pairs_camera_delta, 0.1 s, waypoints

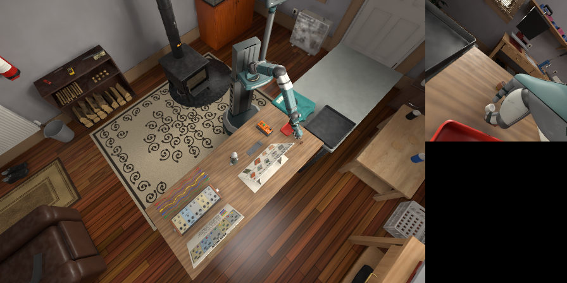R 735 -48 1651, 8 42 90, 49 78 -40, 15, tips 15 26 124, 15 68 125, 6 43 74. Base. Camera 1551, -7 -42 -90

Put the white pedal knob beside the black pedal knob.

position x=+0 y=+3 z=+5 rotation rx=-0.5 ry=+0.5 rz=+0.4 grip=-1 thumb thumb_x=+0 thumb_y=+0 thumb_z=+0 index index_x=+0 index_y=+0 index_z=+0 middle middle_x=+0 middle_y=+0 middle_z=+0 | base forward=+0 left=+0 turn_left=-0.1
